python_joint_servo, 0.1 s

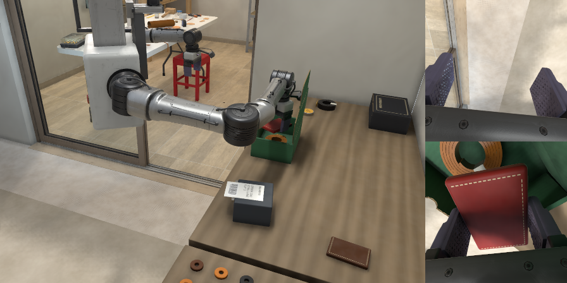R joints 85 40 -79 91 86 -97 26, 575 -224 124, 0 0 -100, 42 -91 0, 69. L joints 77 82 -72 122 91 -96 1, 391 415 134, 0 0 -100, -63 -77 0, 94. Torso joints 245. Base. Camera 3 -1351 739, 24 84 -49, 97 -26 3
right.servo_j([1.475, 0.705, -1.387, 1.596, 1.499, -1.693, 0.451])
right.gripper.move(0.069)
left.servo_j([1.348, 1.424, -1.254, 2.136, 1.593, -1.671, 0.022])
left.gripper.move(0.094)
torso.move(0.245)
base.move(0.000, 0.000, 0.000)

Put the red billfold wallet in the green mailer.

right.servo_j([1.491, 0.623, -1.416, 1.510, 1.494, -1.670, 0.449])
right.gripper.move(0.064)
left.servo_j([1.350, 1.425, -1.252, 2.137, 1.595, -1.672, 0.023])
torso.move(0.243)
